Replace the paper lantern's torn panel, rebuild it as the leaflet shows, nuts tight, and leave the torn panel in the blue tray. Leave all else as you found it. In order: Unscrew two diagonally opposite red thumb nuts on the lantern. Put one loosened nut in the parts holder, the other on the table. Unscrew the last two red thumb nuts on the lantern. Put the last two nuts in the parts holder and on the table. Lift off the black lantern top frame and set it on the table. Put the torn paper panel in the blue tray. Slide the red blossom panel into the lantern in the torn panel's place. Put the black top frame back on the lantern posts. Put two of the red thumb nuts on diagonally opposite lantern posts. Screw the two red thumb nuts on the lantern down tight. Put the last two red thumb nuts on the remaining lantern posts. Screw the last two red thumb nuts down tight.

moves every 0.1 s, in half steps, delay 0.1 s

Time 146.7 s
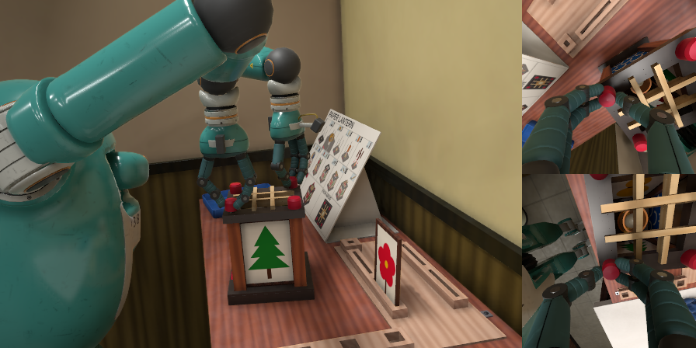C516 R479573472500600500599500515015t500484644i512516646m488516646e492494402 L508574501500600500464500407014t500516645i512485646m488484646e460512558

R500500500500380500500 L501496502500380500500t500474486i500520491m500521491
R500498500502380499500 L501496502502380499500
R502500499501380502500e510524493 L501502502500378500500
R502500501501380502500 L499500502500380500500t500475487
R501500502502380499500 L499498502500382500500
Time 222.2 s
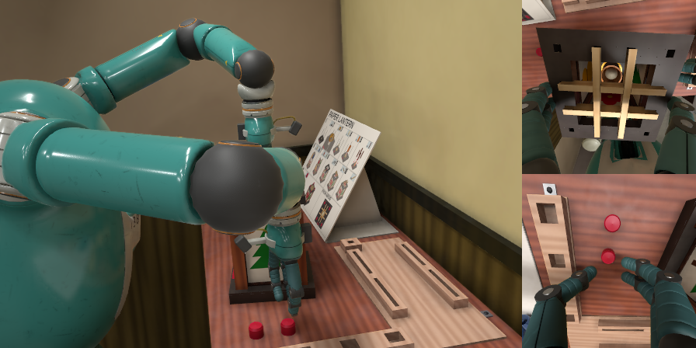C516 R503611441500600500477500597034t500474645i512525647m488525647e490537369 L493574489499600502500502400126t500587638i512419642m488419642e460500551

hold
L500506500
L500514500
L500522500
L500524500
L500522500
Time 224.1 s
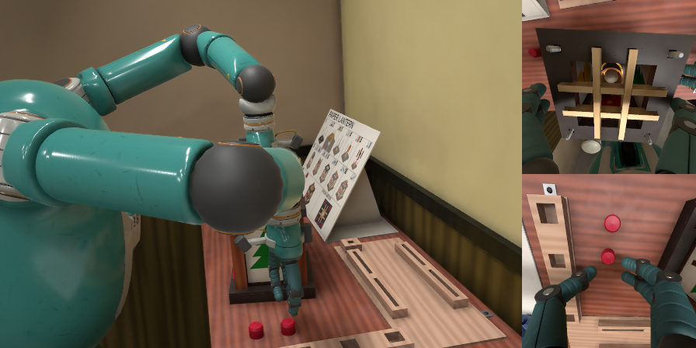C516 R503611441500600500477500597034t500474645i512525647m488525647e490537369 L493581489499600502500502400126t500590636i512412637m488412637e461504551

L498486501
L500472500t500496503i500505503m500504503
L500452500t500489508i500512508m500511508
L501438502t500489508i500512508m500512508
L502444512500492500500t500488507i500511507m500513507e483468507
L506464527500482500500t500488503i500513503m500514503e482476516
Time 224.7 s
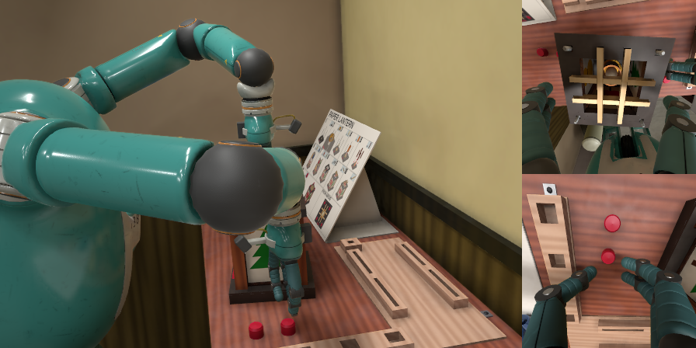C516 R503611441500600500477500597034t500474645i512525647m488525647e490537369 L493570489499600502500502400126t500581643i512421644m488421644e458498552

L512484553500466500500t500490502i500513502m500513502e479488533
L516494576499452498500i500512500m500513500e471494550
L518500597499440498500i500511500m500512500e465498558
L522500608499432498500t500498500i500511500m500511500e459498560
L524506616499428498500t500491500i500511500m500511500
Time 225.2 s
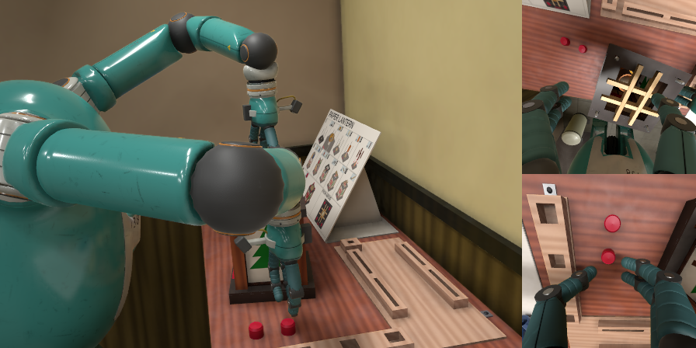C516 R503610441500600500477500597034t500474645i512525647m488525647e490536369 L497566508499600501541501409111t500569646i512440647m488442647e450496565

L523516614499428498500t500489500i500511500m500512500
L523534614499428498500t500489500i500511500m500511500
L522554608499432498500t500491500i500511500m500512500
L518576589500444500500t500491500i500512500m500512500
L513590565500458500500t500491500i500512500m500512500e501534516
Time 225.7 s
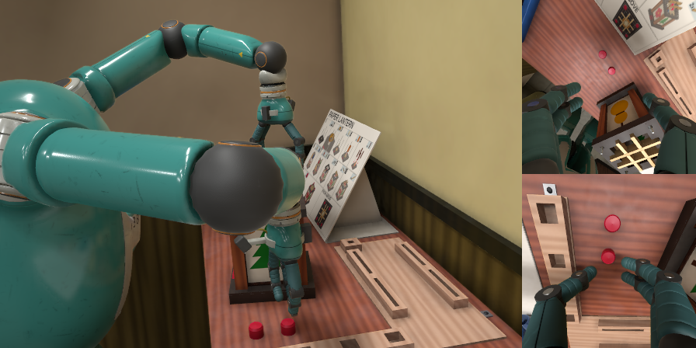C516 R503611441500600500477500597034t500474645i512525647m488525647e490537369 L503575537500600500588500452081t500555646i512456647m488458647e443502577

L508598539502476499500t500490500i500512500m500512500
L505596517501490498500t500490500i500512500m500511500
L502598506t500490500i500505500m500505500
L500590500t500490500i500506500m500505500
L499574498500500500500t500488500
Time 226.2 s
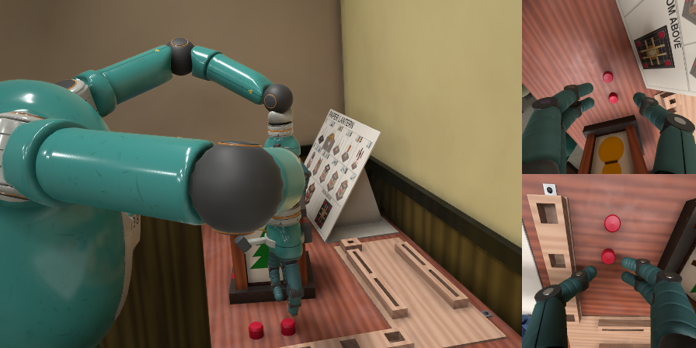C516 R503611441500600500477500597034t500474645i512525647m488525647e490537369 L505601545500600500594500467052t500540646i512471647m488472647e447514578

L499554498t500488500
L500530500t500497499i500504499m500503499
Lt500492497i500508498m500507498
L500502500t500496500i500501500m500499500
L500500500i500498500m500498500
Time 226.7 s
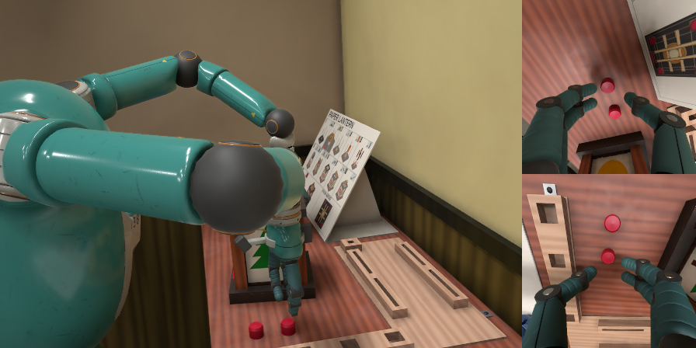C516 R503611441500600500477500597034t500474645i512525647m488525647e490537369 L505611545500600500595500467032t500528645i512478646m488478646e448518577

Li500496501m500497501
hold
R500502500 L500502500
R497514497 L499516498
R494530493t500503500i500496500m500495500 L499532498t500495500i500504500m500504500
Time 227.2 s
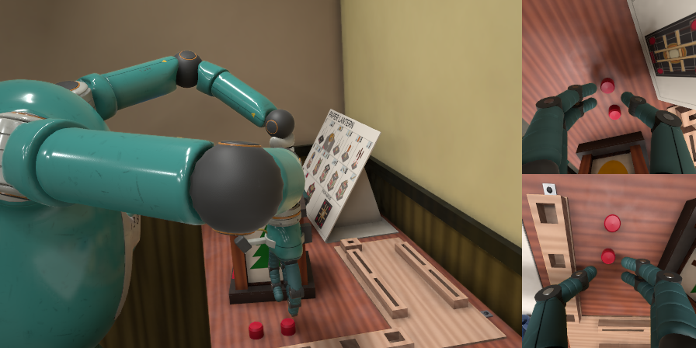C516 R503612441500600500477500597034t500474645i512525647m488525647e490537369 L505613545500600500595500467033t500526646i512475647m488475647e449519577

R492542494t500504500i500495500 L499544498t500494500i500505500m500505500
R495544497t500504500i500495500m500495500 L500544500t500494500i500505500m500505500
R498534499t500504500i500495500m500495500 L498532501t500494500i500505500m500505500
R500522500t500504500i500495500m500495500 L500516500t500494500i500505500m500505500
Rt500504500i500495500m500495500 Lt500494500i500505500m500505500
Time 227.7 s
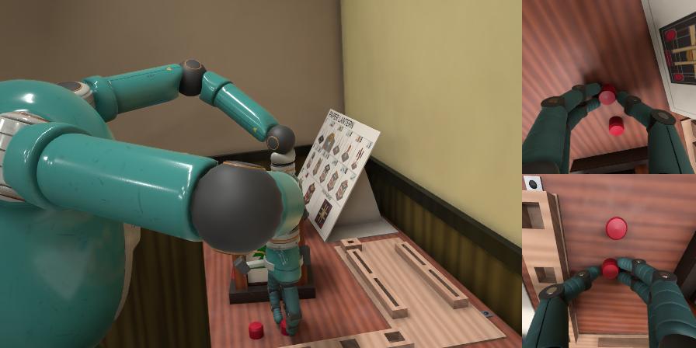C516 R502621440500600500477500597021t500480645i512518647m488518647e490542369 L505621544500600500595500467019t500518646i512481647m488482647e450524576

Rt500504500i500495500m500495500 Lt500500499i500500499m500502500
Rt500503499i500497499m500497499 Lt500490496i500507498m500506498
Rt500512495i500491496m500491496 Lt500482492i500514495m500513495
R499500498500498500500t500520491i500485493m500485493 L500500500500498500500t500475488i500519493m500518493
R500490500500490500500t500522490i500483493m500483493e502486499 L500490500500490500500t500482492i500515495m500513495e499486498
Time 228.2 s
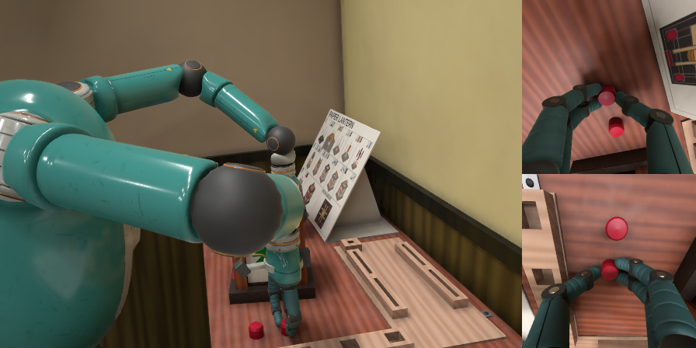C516 R502621440500600500476500597016t500482645i512516646m488515646e489543369 L505622544500600500595500468015t500515645i512482646m488484646e450524576

R500474500500478500500t500522490i500483493m500483493 L500474500500478500500t500485493i500514495m500511495
R500448500502458499500 L500448500499460498500
R500430500502440499500 L498428501500442500500
R500414500500430500500 L500410500500432500500
R501406502500426500500 L499404496500428500500
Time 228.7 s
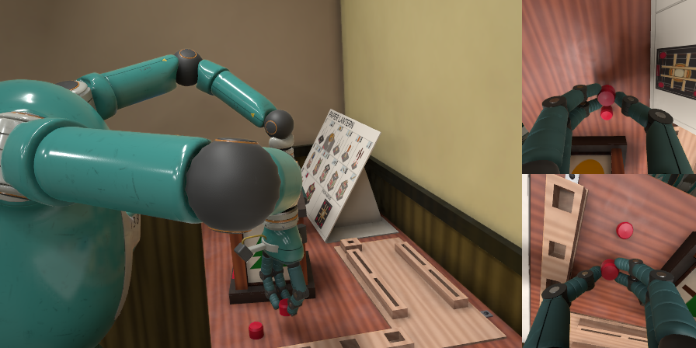C516 R502607440500600500439500579015t500483645i512516646m488515646e489533367 L505607544500600500600500508015t500515645i512482646m488484646e447514577

R503404512500424500500 L494402485500426500500t500483492i500516494m500513495
R505404525500424500500 L483402470500426500500t500481490i500518493m500515494e481434491
R512404547500424500500 L467402445500426500500t500479489i500519492m500517493e481428485
R515406564500426500500 L455404426500426500500e481426479
R517408578500424500500e530464579 L447408412498426501500t500479490e483428472
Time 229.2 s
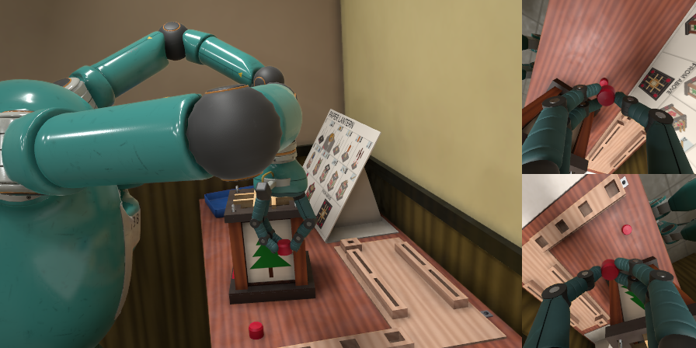C516 R504581449500600501402500521015t500483645i512516646m488515646e493522375 L498581533501600500572499569014t500514645i512482646m488484646e442496575

R519410584500424500500e526462586 L442410404498428501500
R519426586499424498500 L441428401500426500500
R516452581500426500500 L443456406501426502500
R514474569502428499500 L454476422498428501500
R512488553502432499500 L466490441498434501500
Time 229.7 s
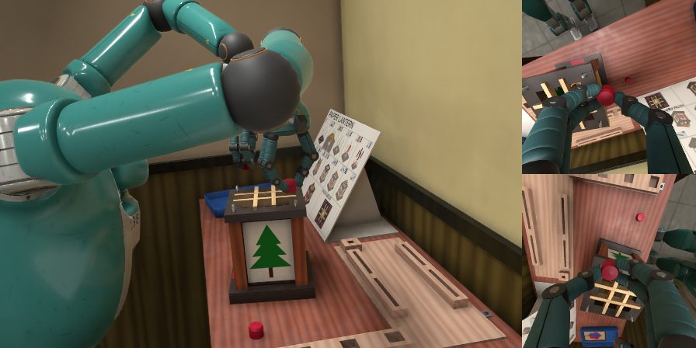C516 R508564470499600500412499453015t500483645i512516646m488515646e498516397 L483564509501600501513499599014t500514645i512482646m488484646e440480563

R507500531501450498500 L479500465498450501500
R504504513501468498500 L489504483498468501500
R501504504500484500500 L496504495500484500500t500485494i500515495m500512496
R501502502500494500500 Lt500486494
hold
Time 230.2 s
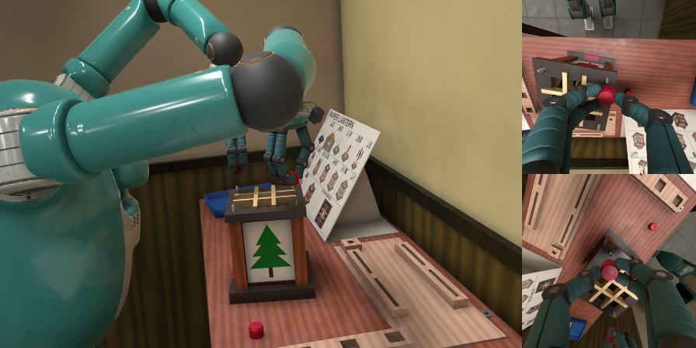C516 R509564475500600500428500431015t500483645i512516646m488515646e499518401 L480565504500600501487500599015t500515645i512482646m488484646e440477559

L500498500498500501500
hold
L500500500
L500502500
R501506498500498500500 L498508499500494500500
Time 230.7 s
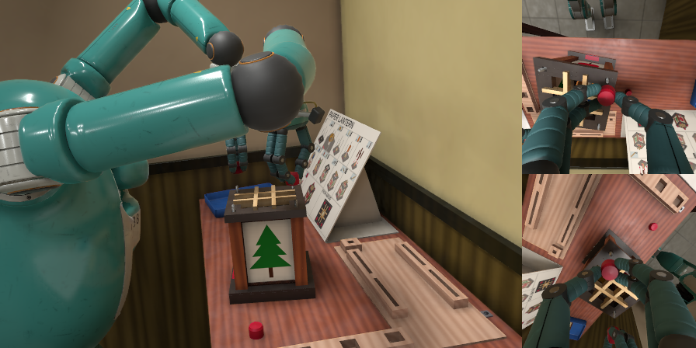C516 R509564475500600500428500431015t500483645i512516646m488515646e499518401 L480565504500600500486500599015t500515645i512482646m488484646e440477559

R502514493500494500500 L496516499500484500500
R503526491500490500500e501508489 L493526498500474500500
R505530490500488500500 L491530498500470500500e506496484
R503526491500490500500 L494526500500478500500
R501516496 L498516499500490500500
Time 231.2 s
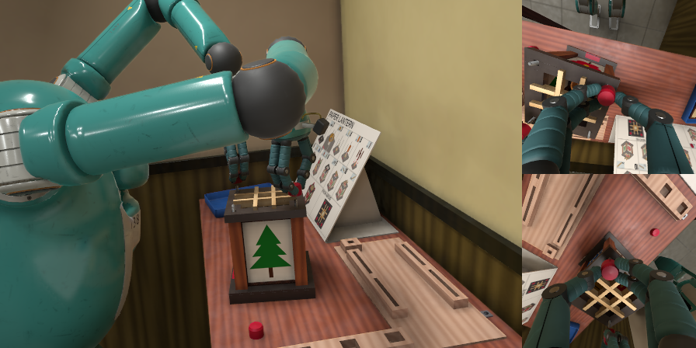C516 R510570473500600500434500425015t500483645i512516646m488515646e499520399 L478571504500600500467500594015t500515645i512482646m488484646e441477557

R499512498 L500514500500496500500
R500510500 L500510500
L500506500
R500504500 L500502500
R500502500
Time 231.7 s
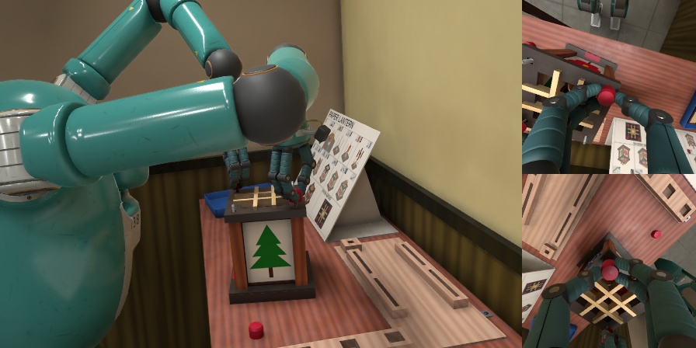C516 R510572473500600500434500425015t500483645i512516646m488514646e499521399 L478573503500600500465500594015t500515645i512482646m488484646e442477556

hold
hold
R500504500t500524488i500481492m500482493 L500504500t500484493i500516494m500513495
R500508500500504500500t500525487i500479491m500481492 L500508500500504500500t500483492i500517493m500514495
R500508500500524500500t500526487 L500508500500526500500i500518493
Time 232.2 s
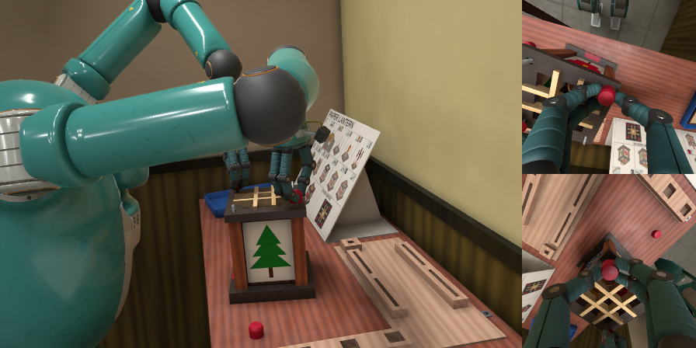C516 R510573473500600500433500426015t500483644i512516646m488514646e499522399 L478574504500600500466500594015t500515645i512482646m488484646e442478556

R502504499500550500500 L501504498500552500500t500482492
R502502499500582500500 L501502498500582500500
R502502499498608501500t500525487e498490499 L501500498500606500500t500481491i500518493m500515494
R501500498498618501500 L503500497500616500500t500478489i500520491m500517493
R501498498500620500500 L503500495500620500500t500476488i500522491m500519492
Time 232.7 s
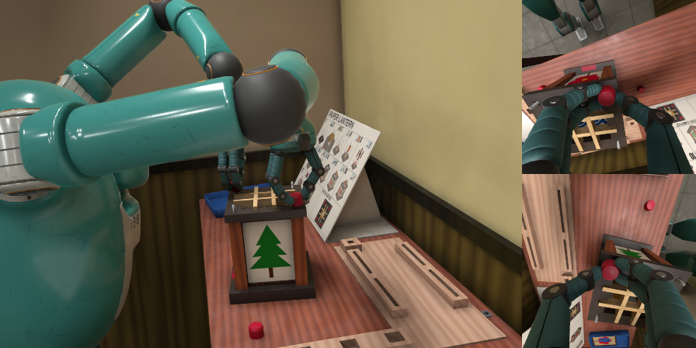C516 R510573473500600500400500495015t500483644i512516646m488515646e499521399 L479574503500600500543500590014t500515645i512482646m488484646e445484561

R501502498500620500500e499490498 L501502496501620502500t500475487i500523490m500520492
R501500498498620501500 L501500496500620500500e507520510
R501498498498620501500 L499500496500620500500
R501498498500620500500 L498498494502620499500
R501500498500622500500e497488497 L496498495502622499500
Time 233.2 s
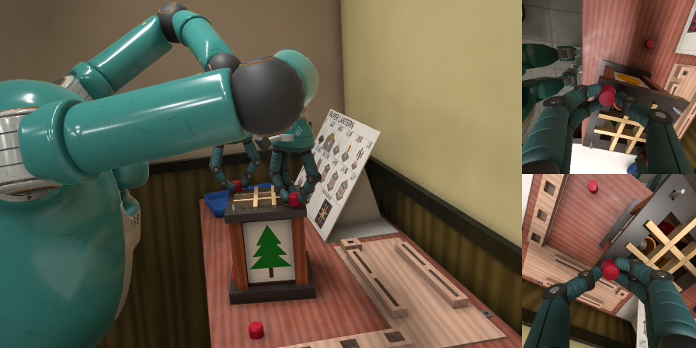C516 R510574472500600500451500587015t500484644i512516646m488515646e499518398 L479575502500600500600500502014t500515645i512483646m488485646e447491564

R501500498500622500500 L496498495500620500500
R501500496498622501500 L496498495500622500500
R499500496498620501500e498486499 L495498497500620500500e505520511
R499500496498620501500 L496498499500620500500
R499500496498620501500 L496498499500620500500
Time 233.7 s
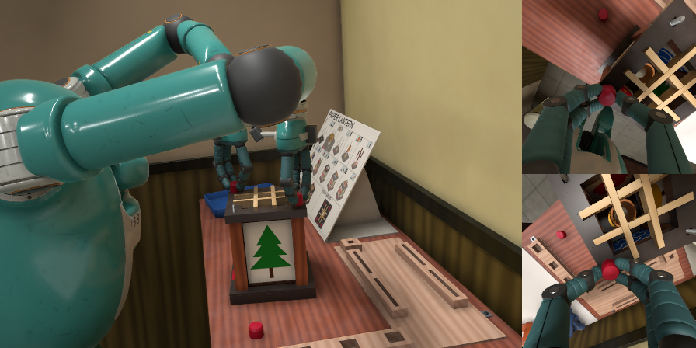C516 R510574472500600500556500583015t500484644i512516646m488515646e498515398 L478575502500600500546500411014t500515645i512483646m488485646e449497567

R499500496498622501500 L494498500500622500500e501518510
R499500496498622501500 L494498502500622500500
R499500496498622501500e496482499 L494498502501620502500
R499502498498620501500t500519492i500483493m500485494 L495498504501620502500t500480490i500517493m500514494
R499502496498620501500t500507498i500494498m500495498 L495498504501622502500t500493497i500506498m500505498e499516511
